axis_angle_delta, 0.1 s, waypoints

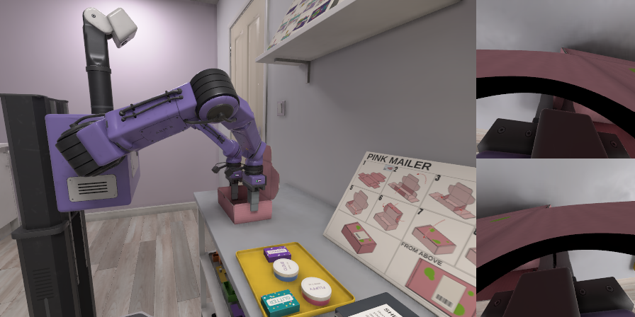R 514 -94 57, 1 0 -100, 1 -100 0, 9. L 512 131 26, 1 0 -100, 1 -100 0, 13. Base. Camera 211 -817 362, 32 93 -16, 95 -32 0

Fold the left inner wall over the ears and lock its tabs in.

right position: 0.0 0.0 -0.7; rotation: 0.26 0.97 -0.04 0.4; gripper: 0.0
left position: 0.2 -0.1 -1.8; rotation: 0.96 0.25 0.15 0.4; gripper: 0.7
base: 0.0 0.0 0.0
